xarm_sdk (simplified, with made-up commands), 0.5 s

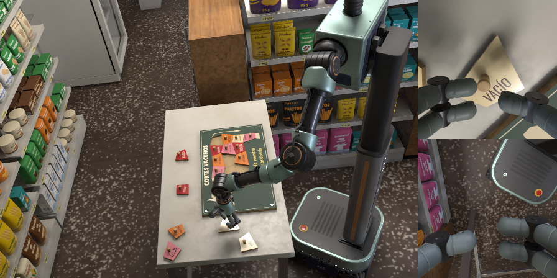R 217 -236 898, -4 4 -100, -51 86 6, 18, tips 0 -18 129, 12 17 131, -12 17 130. L 300 602 869, 0 0 -100, 94 -34 0, 18, tips 0 18 129, 12 -17 131, -12 -17 131. Base. Camera -312 1436 2375, 43 -57 -70, -86 -50 -12
right.set_servo_cartesian([217.5, -236.3, 898.1, 176.8, -0.7, -149.5])
right.set_gripper_position(120)
right.move_thumb(0.0, -18.1, 129.0)
right.move_index(11.5, 16.7, 130.6)
right.move_middle(-11.5, 16.8, 130.5)
left.set_servo_cartesian([300.2, 602.1, 868.6, -179.9, 0.0, 70.0])
left.set_gripper_position(119)
left.move_thumb(0.0, 18.0, 129.4)
left.move_index(11.5, -16.9, 130.8)
left.move_middle(-11.5, -16.8, 130.8)
base.move(0.0, 0.0, 0.0)

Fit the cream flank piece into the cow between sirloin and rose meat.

right.set_servo_cartesian([217.5, -236.3, 898.1, 176.7, -0.7, -149.5])
right.set_gripper_position(122)
right.move_thumb(0.0, -18.3, 129.1)
right.move_index(11.5, 16.6, 130.0)
right.move_middle(-11.5, 17.3, 130.4)
left.set_servo_cartesian([298.8, 600.8, 851.4, -180.0, 0.2, 70.0])
left.set_gripper_position(103)
left.move_thumb(0.0, 16.0, 128.9)
left.move_index(11.5, -15.4, 130.3)
left.move_middle(-11.5, -15.3, 130.3)
base.move(0.2, 0.0, 0.0)
